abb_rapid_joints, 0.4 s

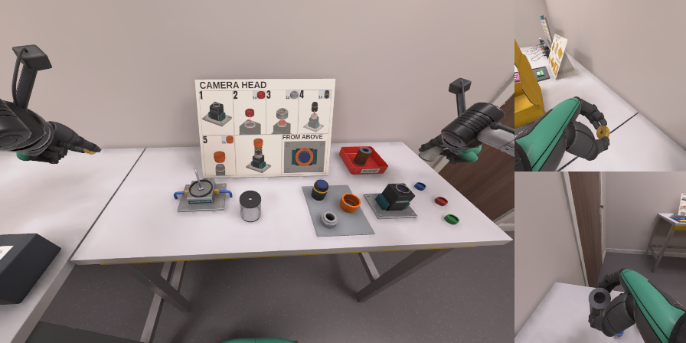R joints 66 77 -58 99 34 -80 132, 576 -536 116, 60 -6 -79, -9 -100 0, 32, tips 15 22 124, 24 68 125, 7 70 125, -10 42 56, -22 42 51. L joints 143 86 -127 130 48 -85 131, 505 377 187, 57 -15 -81, -26 -97 0, 18, tips 14 -31 124, 24 -63 125, 6 -65 125, -10 -43 56, -22 -42 51. Torso joints 224. Base. Head -2 34. Camera 153 -2 430, 73 -2 -68, -3 -100 0
T_ROB_R: MoveAbsJ [66.4,77.2,-58.0,98.5,33.8,-80.1,131.5], vmax, fine, tool0;
T_ROB_R: g_MoveTo 31.9;
T_ROB_R: Set_thumb [15.2,22.1,124.4];
T_ROB_R: Set_index [23.9,67.6,124.9];
T_ROB_R: Set_middle [6.5,70.4,125.2];
T_ROB_R: Set_ring [-9.7,42.0,56.2];
T_ROB_R: Set_little [-21.8,41.8,51.0];
T_ROB_L: MoveAbsJ [143.4,86.0,-127.1,129.8,48.0,-85.0,130.9], vmax, fine, tool0;
T_ROB_L: g_MoveTo 17.9;
T_ROB_L: Set_thumb [14.4,-31.1,124.2];
T_ROB_L: Set_index [23.6,-63.1,125.0];
T_ROB_L: Set_middle [6.4,-64.9,124.7];
T_ROB_L: Set_ring [-10.0,-43.3,55.7];
T_ROB_L: Set_little [-21.9,-41.9,51.1];
Set_torso [224.1];
Set_base [0.0,0.0,0.0];
Set_head [-1.5,34.4];

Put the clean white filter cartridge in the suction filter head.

T_ROB_R: MoveAbsJ [68.1,77.7,-55.7,106.5,35.8,-84.6,129.4], vmax, fine, tool0;
T_ROB_R: g_MoveTo 17.3;
T_ROB_R: Set_thumb [16.1,36.5,121.0];
T_ROB_R: Set_index [23.1,61.8,123.4];
T_ROB_R: Set_middle [6.2,62.6,123.0];
T_ROB_R: Set_ring [-10.1,41.5,56.8];
T_ROB_R: Set_little [-21.3,41.1,51.2];
T_ROB_L: g_MoveTo 2.7;
T_ROB_L: Set_thumb [14.6,-41.5,121.5];
T_ROB_L: Set_index [23.0,-60.3,124.2];
T_ROB_L: Set_middle [6.3,-57.7,121.9];
T_ROB_L: Set_ring [-10.3,-42.6,55.8];
T_ROB_L: Set_little [-21.4,-41.5,51.1];
